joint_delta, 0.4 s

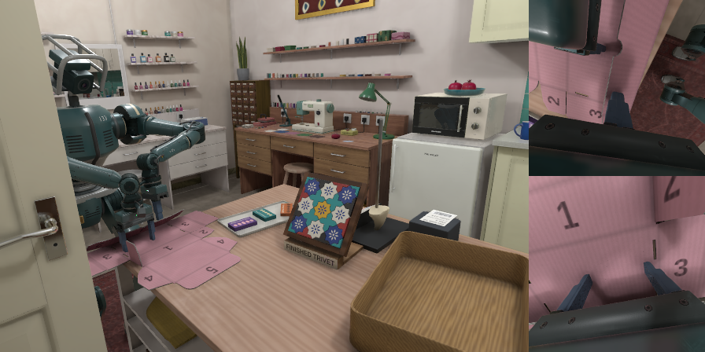R joints 91 16 -116 80 -84 64 -118, 499 -64 15, 1 0 -100, 1 -100 0, 92. L joints 83 26 -99 103 73 -78 -11, 444 58 51, 15 -1 -99, -99 1 -15, 0. Torso joints 353. Base. Camera 1536 -593 557, -63 72 -29, 76 65 -4

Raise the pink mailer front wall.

R483493489489497500485501 L473485489447481528472501 T499 B500500500
